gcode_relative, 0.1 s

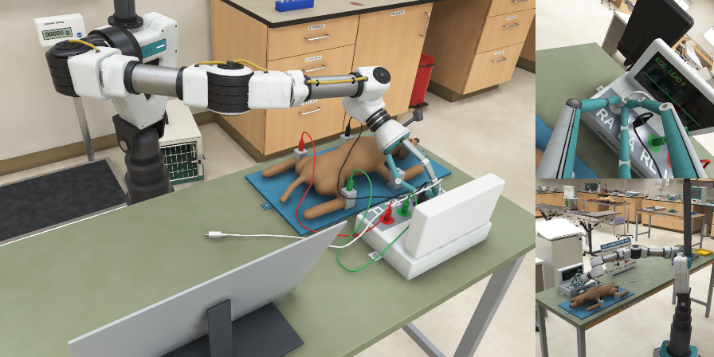R 843 178 79, 84 -15 -53, -12 -99 9, 5, tips 0 -15 198, 1 4 196, -6 3 198. Base. Camera 987 -772 728, -45 67 -59, 82 57 3

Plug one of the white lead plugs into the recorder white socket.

G91 G1 X0.2 Y-0.3 Z-2.6 A0.0 B0.0 C0.0 S56.6
